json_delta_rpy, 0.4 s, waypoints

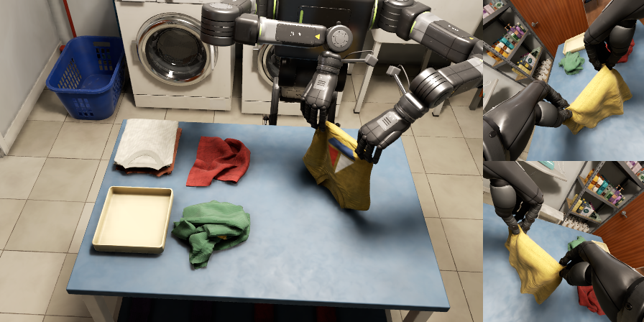R 435 16 223, 4 10 -99, 92 -39 0, 0, tips 12 48 123, 23 58 127, 2 53 128, -12 47 122, -27 49 109. L 526 125 224, -9 -6 -99, -54 84 -1, 0, tips 20 -39 125, 22 -55 127, 5 -52 124, -13 -47 121, -28 -49 109. Base. Camera 1363 -101 1034, -68 -7 -73, -12 99 2

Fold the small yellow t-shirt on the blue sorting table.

{"right": {"position": {"x": 22.8, "y": -32.4, "z": 23.6}, "rotation": {"roll": -0.1, "pitch": 0.0, "yaw": 17.0}, "thumb": {"thumb_x": 9.7, "thumb_y": 39.7, "thumb_z": -27.1}, "index": {"index_x": -3.6, "index_y": -28.8, "index_z": -14.4}, "middle": {"middle_x": 3.0, "middle_y": -18.8, "middle_z": -10.9}, "little": {"little_x": 0.1, "little_y": 0.0, "little_z": 0.0}}, "left": {"position": {"x": -12.9, "y": -9.5, "z": 23.2}, "rotation": {"roll": 0.4, "pitch": 0.1, "yaw": 16.6}, "thumb": {"thumb_x": 2.2, "thumb_y": -45.9, "thumb_z": -29.6}, "index": {"index_x": -3.8, "index_y": 33.0, "index_z": -17.5}, "middle": {"middle_x": 0.7, "middle_y": 11.3, "middle_z": -6.2}, "ring": {"ring_x": 0.0, "ring_y": 0.1, "ring_z": -0.1}, "little": {"little_x": 0.1, "little_y": 0.0, "little_z": 0.0}}}
